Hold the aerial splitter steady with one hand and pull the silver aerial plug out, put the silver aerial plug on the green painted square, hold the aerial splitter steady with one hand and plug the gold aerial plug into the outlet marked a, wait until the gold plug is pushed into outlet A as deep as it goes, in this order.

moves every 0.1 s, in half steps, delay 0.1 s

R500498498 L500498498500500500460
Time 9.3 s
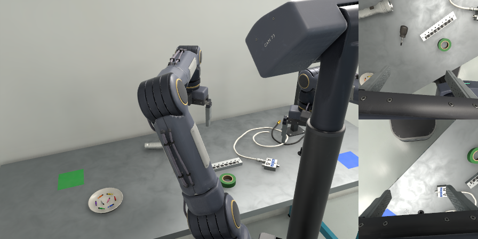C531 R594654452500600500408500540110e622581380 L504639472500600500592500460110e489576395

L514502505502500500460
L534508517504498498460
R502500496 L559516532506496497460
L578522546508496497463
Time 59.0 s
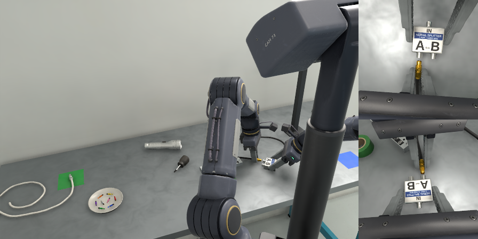C531 R582701487441577525539500592054e630610409 L568702496516598494460501409012e530599442

L507498495
L507498495
L506498497
R498498500 L509498495498500500500
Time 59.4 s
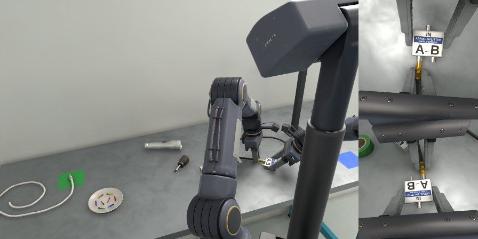C531 R582701487441577525539500592054e630610409 L570702495516598494459501409012e531599442

R496498500502500502500 L509498495498500498500
R494498501 L511498493
R492498501 L511498493
R490498501 L513498491
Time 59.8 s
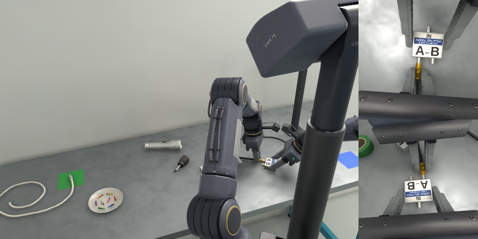C531 R582701487441576525539500592054e630610409 L571702495516598493460500408012e531599442

L515498489498502496500
R488498501 L517498490
L519498488
L523498486
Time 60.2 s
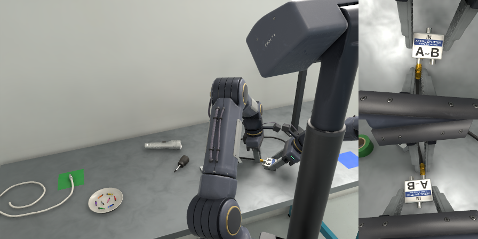C531 R582701487441577525539500592054e630610409 L571702495517598493460501408012e532599442

hold
hold
R488498501 L511498491
L509498493498502498500
R490498501
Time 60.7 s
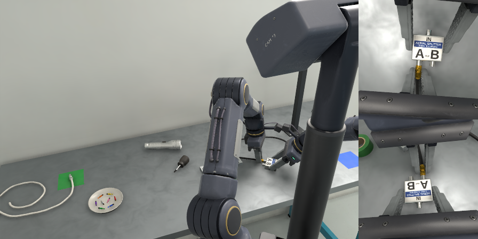C531 R583701487441577525540500592054e630610409 L572702495516598494460501409012e532599442

hold
hold
R486498503 L509498491498498496500
R481498504 L511498491497498494500
R480498504
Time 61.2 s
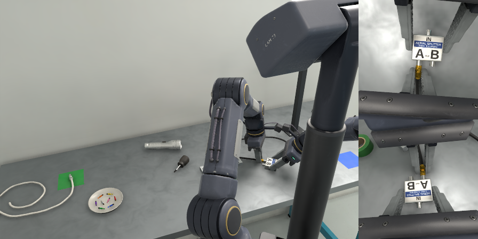C531 R582701487441577525539500592054e630610409 L572702495517598494461501408012e532599442

R478498504 L515498489497504494500
R478498504 L519498488
R477498506 L519498486497500494500
hold
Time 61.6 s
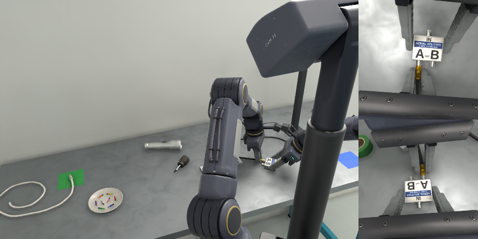C531 R582701487441577525540500592054e629610409 L572702495517598493460501408012e531599442

R480500504 L517498488498502496500
R488500501 L513498489498504498500
R494500497 L509498491500504500500
R496498498
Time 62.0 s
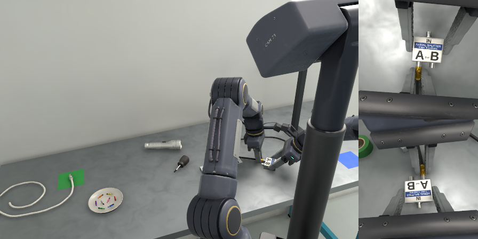C531 R582701487441577525539500592054e630610409 L572702495517598493460501408012e532599442

hold
hold
R496498500 L500500496498500500500
R498498498500500500500 L496500498
L494500497500500500500
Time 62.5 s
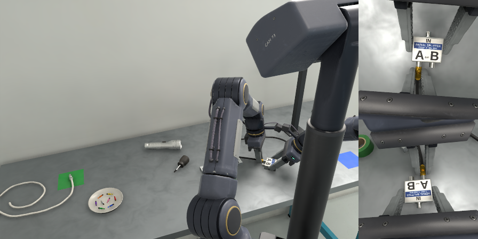C531 R582701487441576525539500592054e630610409 L572702494517598493460501409012e532599442

R498500498502500500530 L494500499500500502528
hold
R502500498500500500500
L496500500502500500500
